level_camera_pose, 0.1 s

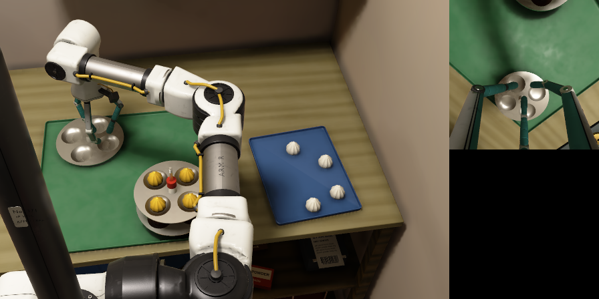R -312 1078 967, 0 100 -1, -91 0 -42, 32, tips 0 -22 199, 20 11 200, -19 11 200. Base. Camera 1164, 0 76 65, 100 -1 0
R422770492500600499409500458032t500500500i500500500m500500500 B500500500

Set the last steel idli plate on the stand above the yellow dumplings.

R413774500500600500409500458032
